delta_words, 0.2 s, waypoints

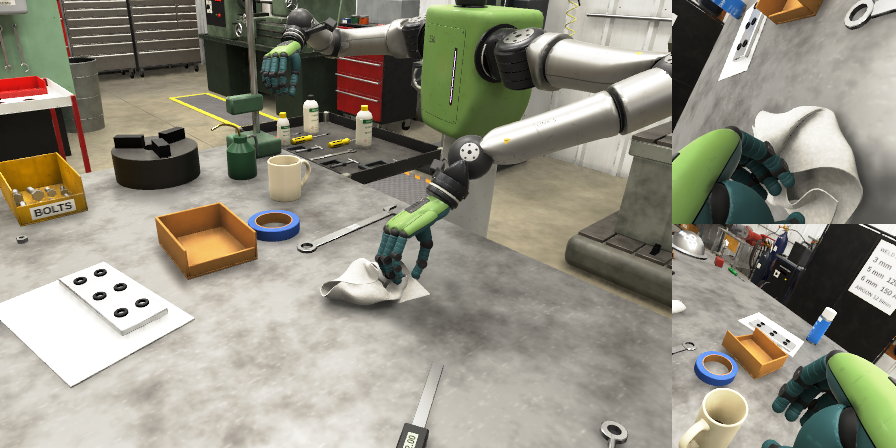R -119 263 1321, 4 93 -37, -45 -32 -84, 25, tips 15 27 124, 21 66 125, 4 67 126, -13 67 121, -28 70 110. L 124 462 772, 3 97 -24, 98 2 18, 24, tips 16 -30 123, 21 -68 125, 4 -69 124, -13 -70 122, -27 -72 109. Camera 1398, 0 43 90, 100 -1 0

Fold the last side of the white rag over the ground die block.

R right 0 close 1t500500500m500500501r500500500l500500500 L down 9 tipaway 0 close 4t500500501i500505501m500504501r500506500l500505500
